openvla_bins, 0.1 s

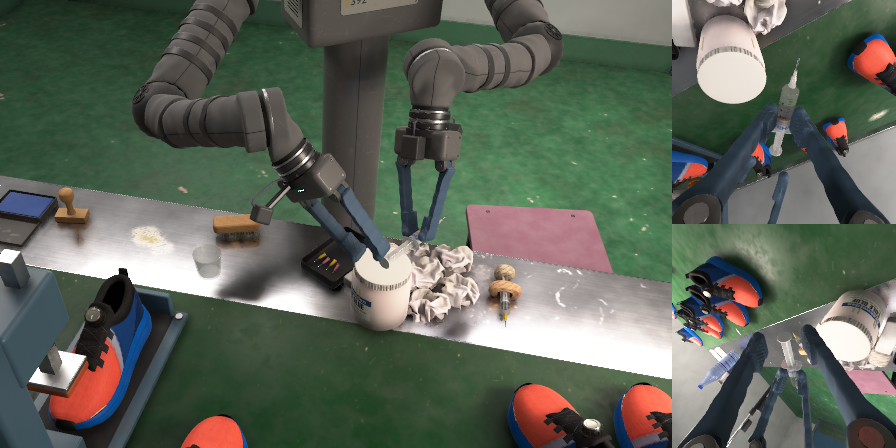R 46 37 1050, 59 72 36, -59 8 80, 42. L 133 10 1114, -7 98 19, 71 18 -68, 16. Camera 956, 3 -75 -66

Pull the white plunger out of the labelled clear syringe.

120 116 121 128 128 128 86 138 134 133 134 120 129 0
